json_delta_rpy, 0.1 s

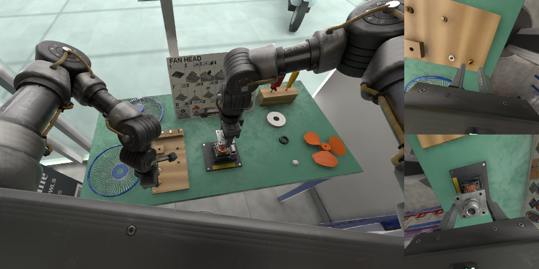R 450 -43 164, 0 0 -100, 97 26 0, 64. L 291 203 68, 0 0 -100, -97 -26 0, 29. Camera 119 8 694, 53 6 -85, 11 -99 0

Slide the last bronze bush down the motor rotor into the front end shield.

{"right": {"grip": 0.49}, "left": {"position": {"x": -0.4, "y": 0.5, "z": -4.7}}}
